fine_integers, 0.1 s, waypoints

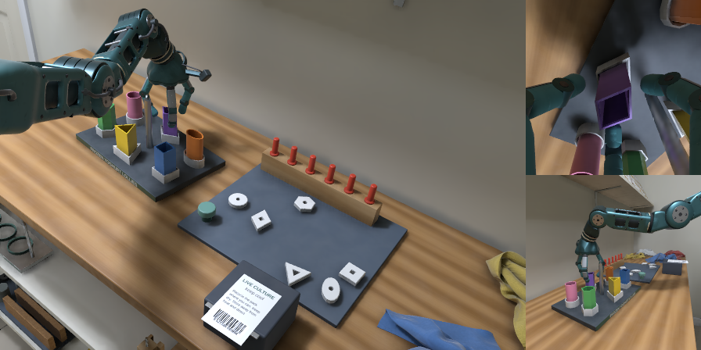R 656 250 89, 0 -1 -100, -99 13 -1, 60, tips 0 -39 152, 33 19 152, -33 19 152. Base. Camera -79 -485 711, 68 41 -61, 58 -81 10
65644,24973,8892,20678,-23569,212,5966,0,-3883,15237,3286,1897,15209,-3257,1880,15234,0,0,0

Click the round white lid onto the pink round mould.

65653,24983,9580,20679,-23571,214,6204,0,-3976,15233,3374,1971,15202,-3386,1978,15265,6,0,-4
